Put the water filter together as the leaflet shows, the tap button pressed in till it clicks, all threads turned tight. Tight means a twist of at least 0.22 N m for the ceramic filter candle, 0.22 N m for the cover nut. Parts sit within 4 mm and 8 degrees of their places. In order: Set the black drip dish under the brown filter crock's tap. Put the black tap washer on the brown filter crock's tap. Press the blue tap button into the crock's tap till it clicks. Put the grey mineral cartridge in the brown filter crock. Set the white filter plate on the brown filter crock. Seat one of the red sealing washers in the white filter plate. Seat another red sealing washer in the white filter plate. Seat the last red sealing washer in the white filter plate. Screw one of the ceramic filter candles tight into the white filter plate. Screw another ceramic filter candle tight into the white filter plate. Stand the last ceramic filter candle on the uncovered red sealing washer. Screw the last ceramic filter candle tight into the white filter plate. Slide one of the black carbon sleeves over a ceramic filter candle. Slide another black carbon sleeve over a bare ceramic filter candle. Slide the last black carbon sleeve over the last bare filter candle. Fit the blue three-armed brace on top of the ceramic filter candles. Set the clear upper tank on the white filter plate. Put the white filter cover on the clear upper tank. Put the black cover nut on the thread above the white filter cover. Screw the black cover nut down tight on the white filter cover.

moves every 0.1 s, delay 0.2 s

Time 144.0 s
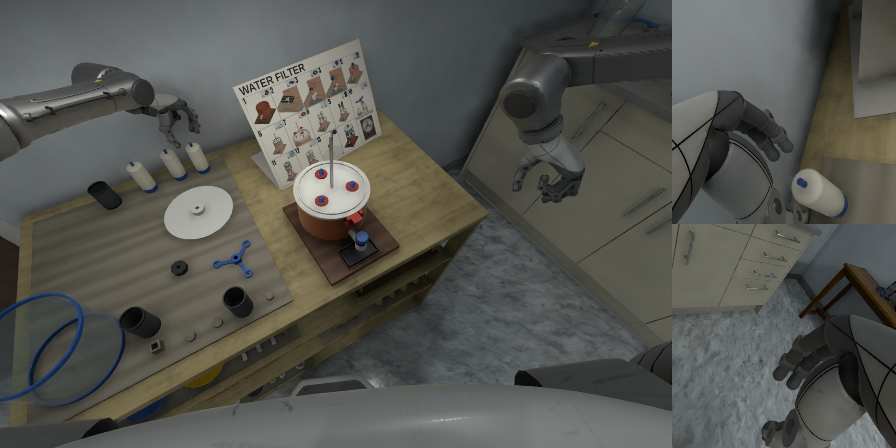C556 R604616352500600499591500459042t514522634i526579635m507580635r489544571e629524307 L394632415500600500466500406054t513484634i526415636m507414635r489457572e378556307 E494555

hold
hold
L502499498
hold
L501498498
hold
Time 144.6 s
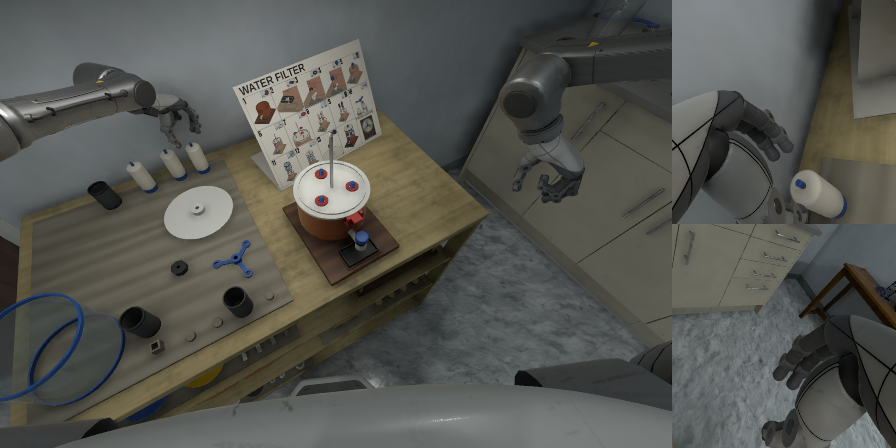C556 R604616352500600499591500459042t514522634i526579635m507580635r489544571e629524307 L394633415500600500466500406054t513484634i526415636m507414635r489457572e378556307 E494555

hold
L500502498
L500506498
L500511498
L500515498
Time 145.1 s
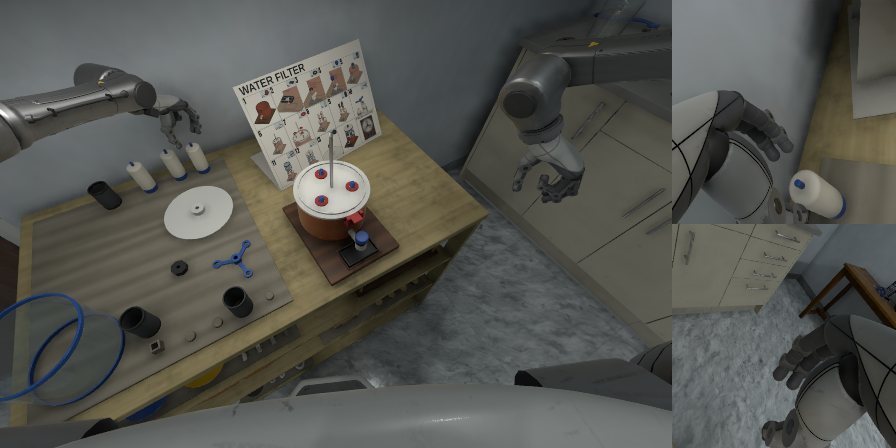C556 R604616352500600499591500459042t514522634i526579635m507580635r489544571e629524307 L395633415500600500466500406054t513484634i526415636m507414635r489457572e378556307 E494555

L499518498
L499517499t500498500i500502500m500502500
L500513498t501495500i500505500m500505500
L500507498i500505500
Lt501495500i500505500m500505500
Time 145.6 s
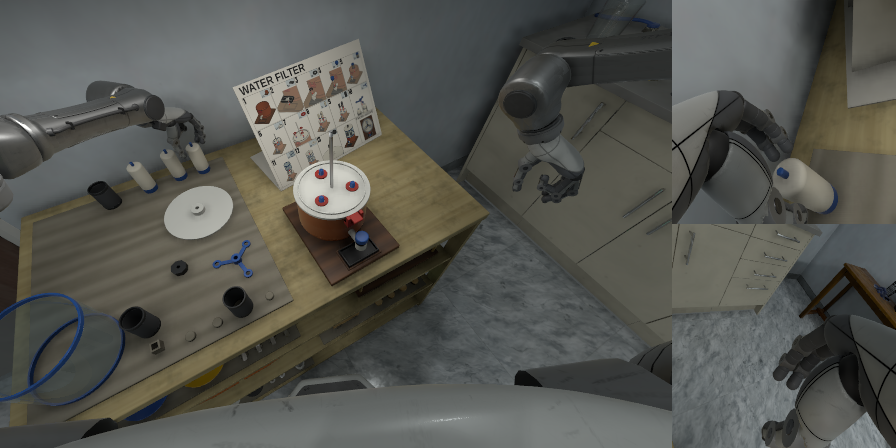C556 R604616352500600499591500459042t514522634i526579635m507580635r489544571e629524307 L394642415500600500466500406052t513484634i526415636m506415635r489457572e381562308 E494556

L500500498t501496500i500506500m500505500
Lt501496500i500506500m500505500
Lt501496500i500506500m500505500
Lt501496500i500506500m500505500
Lt500501500i500501500m500505500
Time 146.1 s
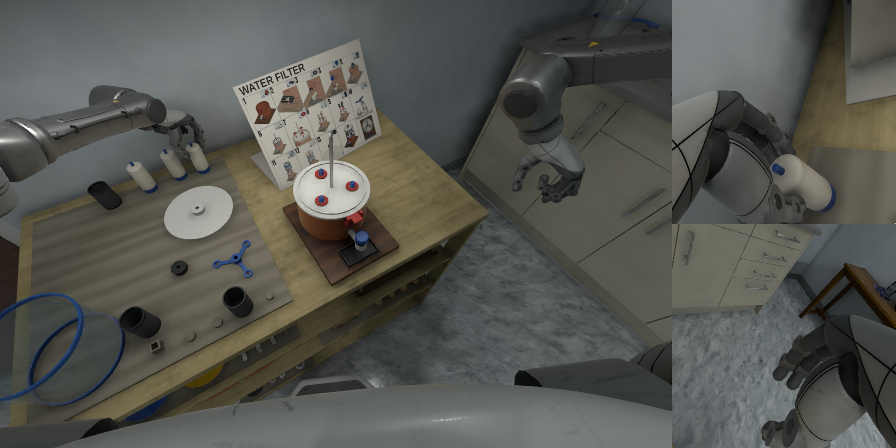C556 R604616352500600499591500459042t514522634i526579635m507580635r489544571e629524307 L394644415500600500466500406037t514477634i526424636m506423635r489457572e381564308 E494556

Lt500499500i500503499m501500500
L500498498t501488498i499507498m500504498r500500498
L500495498t502476494i498512497m500508497r500500497
L500489498t503469491i498515496m499512495r500500497
L500481498t503471491r500500497
L500476498t503472491i498517495m500513495r500500497e498488502
